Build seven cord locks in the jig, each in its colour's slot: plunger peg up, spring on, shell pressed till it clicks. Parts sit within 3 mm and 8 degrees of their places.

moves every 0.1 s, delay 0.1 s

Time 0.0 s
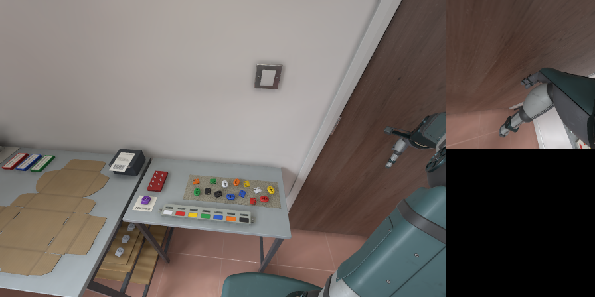C545 R652625361500600500570500572096t515488623i521606624m504606625e575546277 E510545

hold
E506501
E522502
E547505
E575508
E602511
E626514
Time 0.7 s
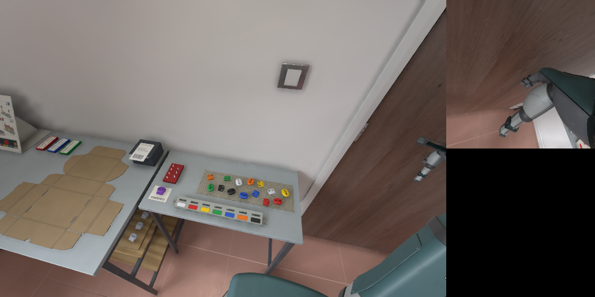C546 R672625335500600500580500560096t515488623i521606624m504606625e583545265 E519546

E647517
E662518
E672519
E675519
E673519
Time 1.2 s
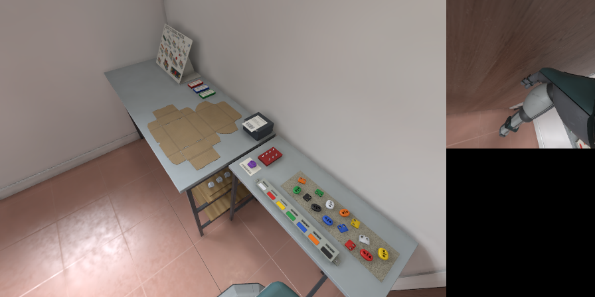C551 R699623184500600500599500487096t515488623i521606624m504606625e586543196 E563551

E665519
E652517
E634515
E610512
E583509
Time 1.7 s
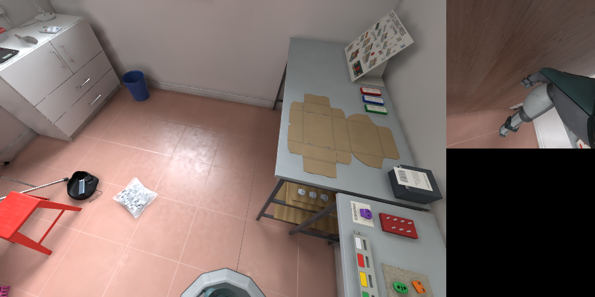C557 R585620041500600500549500413096t515488623i521606624m504606625e527541138 E616556

E553506
hold
hold
hold
hold
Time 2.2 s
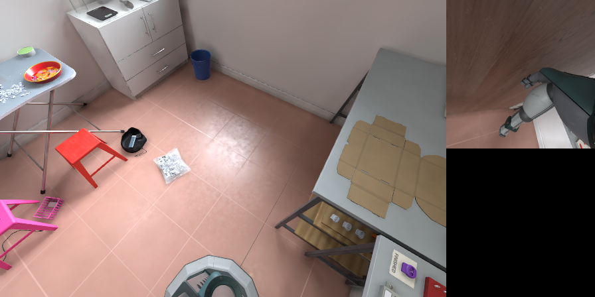C558 R539620026500600500528500404096t515488623i521606624m504606625e505540134 E630558

hold
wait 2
B500500498
B499500493
B498500486
B497500479
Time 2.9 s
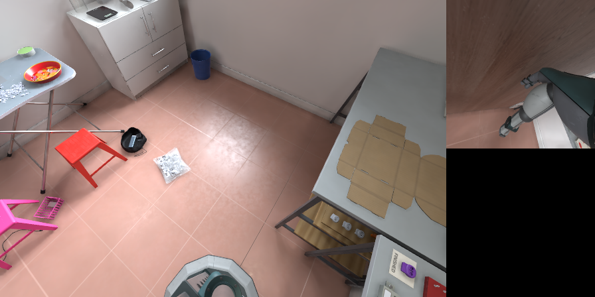C558 R539620026500600500527500404096t515488623i521606624m504606625e505540134 E630558

R499500500 B497500471
B496500465
B495500458
B494500452
R499500500 B493500446
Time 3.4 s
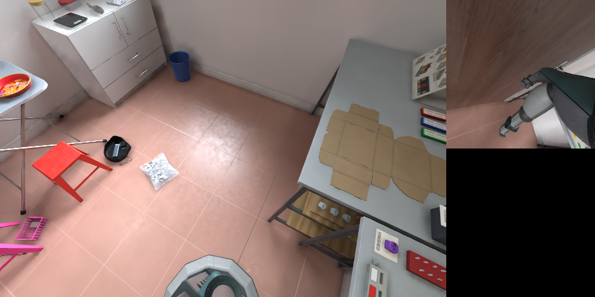C558 R538620026500600500527500404096t515488623i521606624m504606625e506540134 E630558

B493500441
B492500437
B492501432
R499499500 B491501427
B491501423
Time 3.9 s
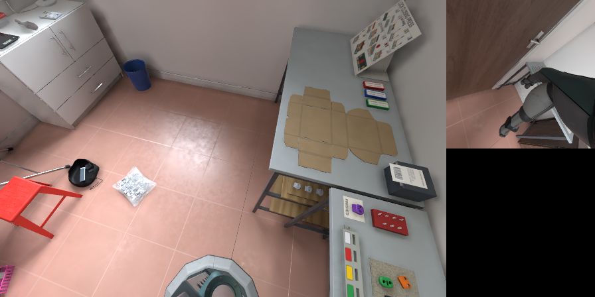C558 R538620026499600500527500404096t515488623i521606624m504606625e506540135 E630558

B490501421
R500500500 B490501418
B489501416
B489501415
B489501414
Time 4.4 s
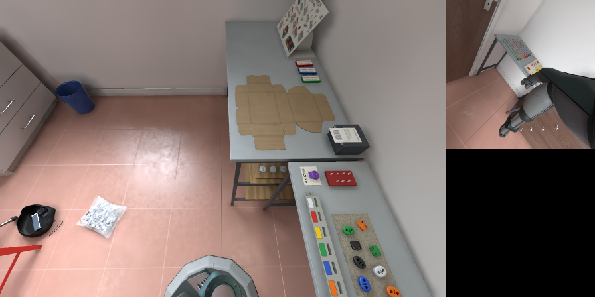C558 R538620026499600500527500404096t515488623i521606624m504606625e507540135 E630558

B490501413
B490501413
B490501414
B490501417
B490501419
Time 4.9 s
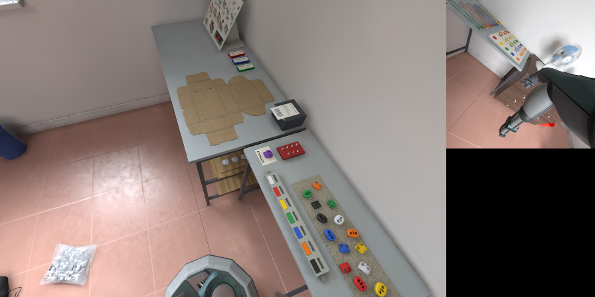C558 R538620026499600500527500404096t515488623i521606624m504606625e505540134 E630558

B490501421
B490501424
B491501428
B492501432
B493501436
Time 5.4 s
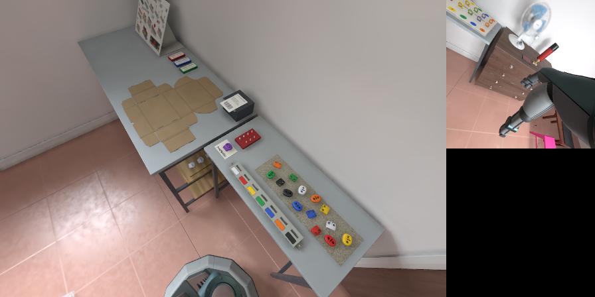C558 R538620026499600500527500404096t515488623i521606624m504606625e506540134 E630558

R500500500 B493501442
B493501448
B494501454
R500500500 B495501459
B496501465
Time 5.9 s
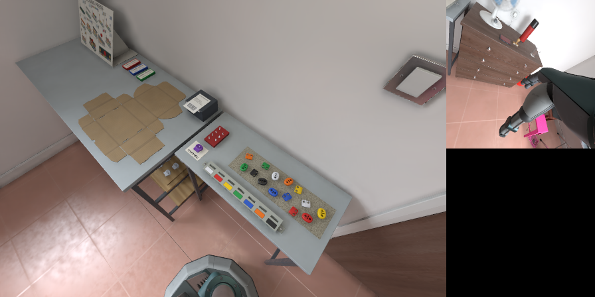C558 R538619026500600500527500404096t515488623i521606624m504606625e506540134 E630558

B497500472
B498500479
R501500500 B499500486
B499500493
B499500501
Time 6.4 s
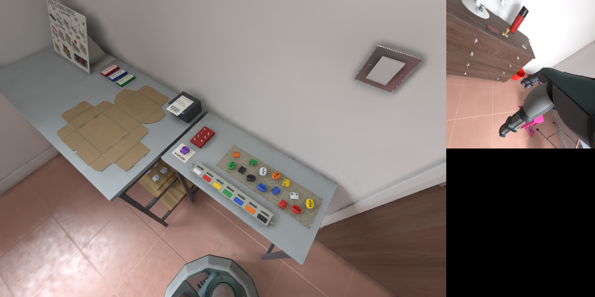C558 R539620026500600500527500404096t515488623i521606624m504606625e505540134 E630558

R500500501 B497500509
B495500518
B492500528
R501499500 B489500537
B487500545
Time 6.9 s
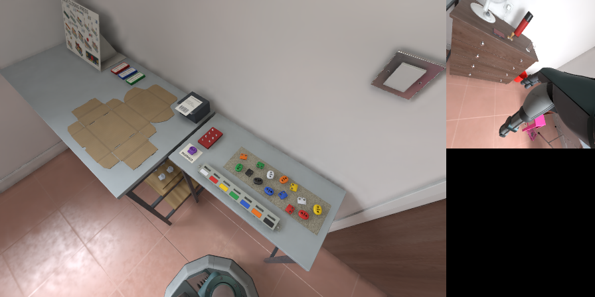C558 R539620026500600500527500404096t515488623i521606624m504606625e504540134 E630558

B485500552
R500500501 B482499559
B480499565
R500499501 B479499571
R501500500 B478499575
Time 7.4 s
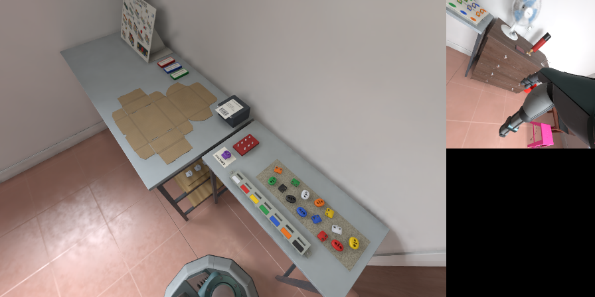C558 R539619026500600500527500404096t515488623i521606624m504606625e505540133 E630558

B476498581
B475498584
B474498586
R500500500 B474498587
B474498589
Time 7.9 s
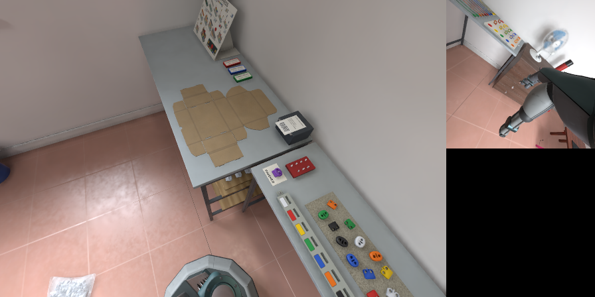C558 R539620026500600500528500404096t515488623i521606624m504606625e505540134 E630558

B474498587
B474498585
B475498584
B476498580
B478498575
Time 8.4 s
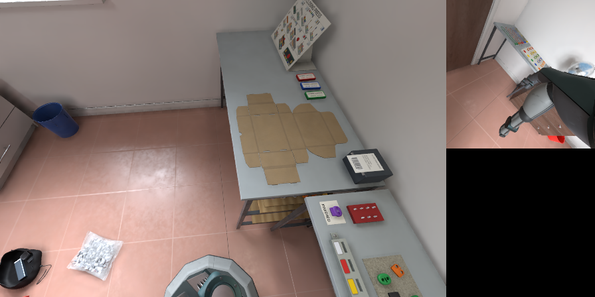C558 R539619026500600500527500404096t515488623i521606624m504606625e504540133 E630558

B479498570
B481498564
R500500500 B482498557
B484498549
B487499541
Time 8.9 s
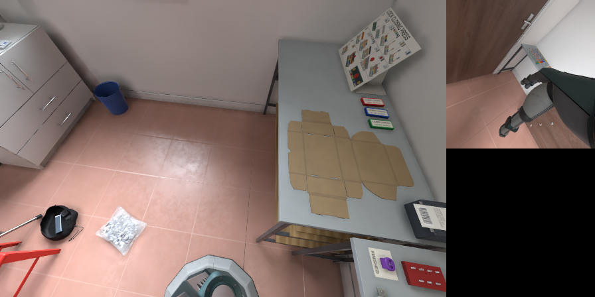C558 R539620026500600500527500404096t515488623i521606624m504606625e505540133 E630558

R500500499 B490499533
B492499525
B494499518
R499500500 B497499509
hold
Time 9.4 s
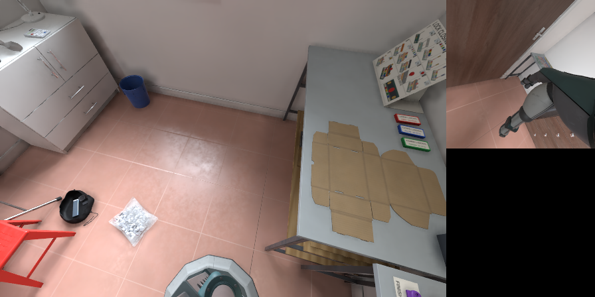C558 R539619026500600500527500404096t515488623i521606624m504606625e505540134 E630558

hold
R500500500
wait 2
R500501500 B500500500
R500506500e500506500
R500514500e500514500
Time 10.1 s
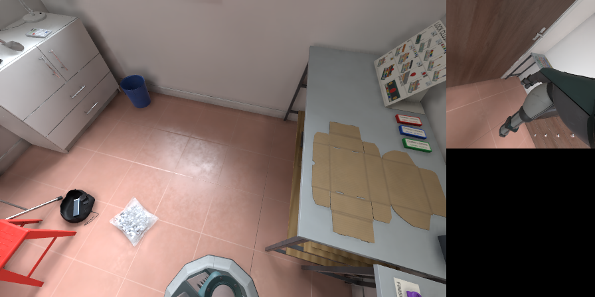C558 R539620026500600500527500404096t515488623i521606624m504606625e505541134 E630558

R500521500e500520500
R500524500e500522499
R500524500e500522499
R500520500e500521500
R500512500e500516502
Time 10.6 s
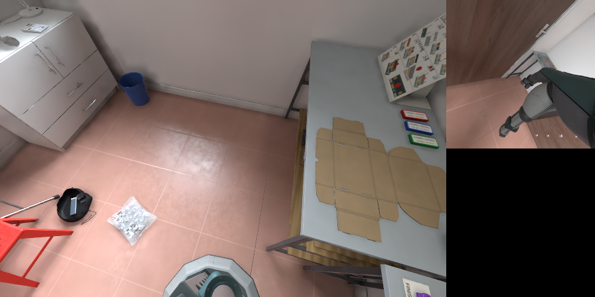C558 R539621026500600500527500404096t515488623i521606624m504606625e505541134 E630558

R500503500
hold
hold
hold
hold
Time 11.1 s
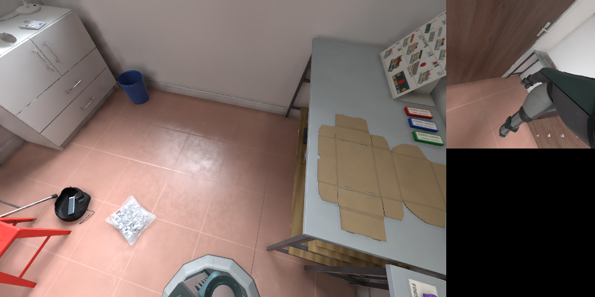C558 R539620026500600500527500404096t515488623i521606624m504606625e505540134 E630558

E495499
E480498
E457495
E429492
E401489
E376486
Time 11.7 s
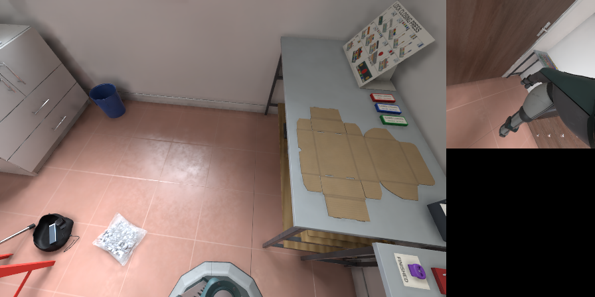C557 R577620038500600500545500411096t515488623i521606624m504606625e523541137 E619557

E356484
E340482
E329480
E323480
E323480
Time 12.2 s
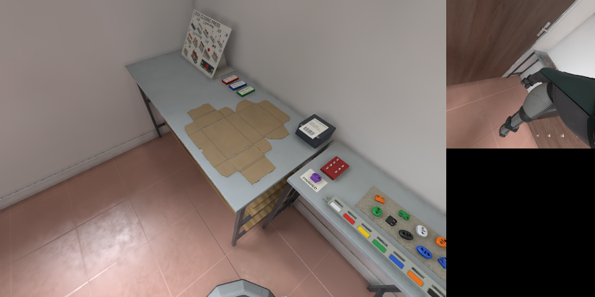C551 R695622169500600500598500480096t515488623i521606624m504606625e584543189 E567551

E330481
E342482
E359484
E380486
E406489
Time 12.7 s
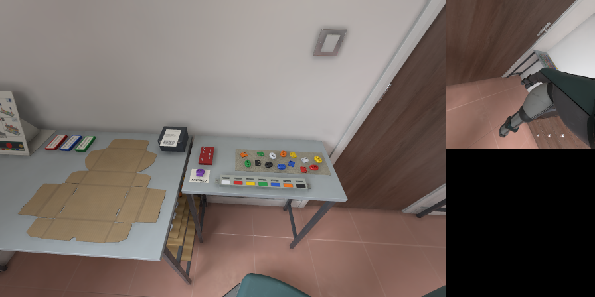C546 R680625321500600500585500553096t515488623i521606624m504606625e586545258 E524546

E435492
hold
hold
hold
hold
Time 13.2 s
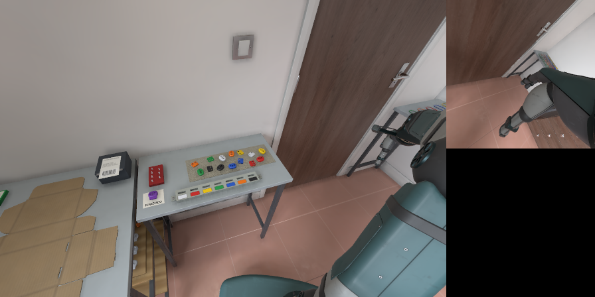C544 R645625368500600500566500575096t515488623i521606624m504606625e573546281 E507544

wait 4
Ri499500500m500490500
Ri497500500m500466493
Ri495500500m501445471
Ri495500500m502450457
Rm502472461
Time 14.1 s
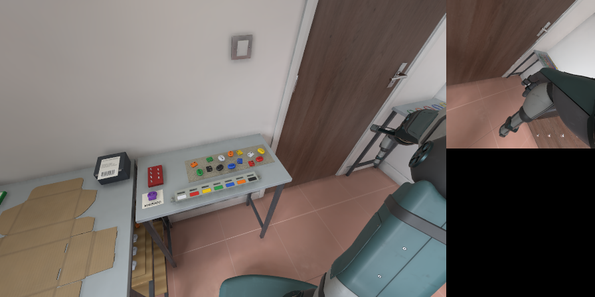C544 R645625368500600500566500575080t515488623i517605624m504561609e573546281 E507544

Rm501491478
hold
Rm500499494
hold
R492501506500498500500t500511501i500484500
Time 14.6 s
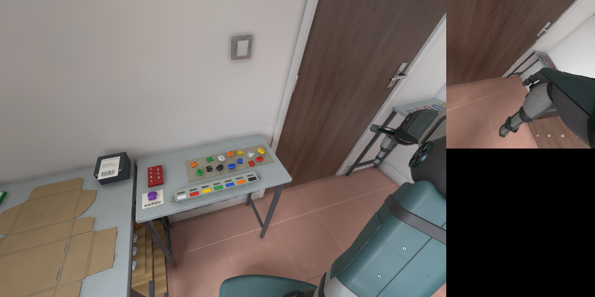C544 R645625368500600500566500575072t515488623i515605624m506544576e573546281 E507544

R477504517500493499500i500483498
R460507528499489498500t500513501i500485496
R447508535499485498500t500510496i501486483
R438509537500483497500t500511490i501488485
R431511536500482497500t501513483i501490489
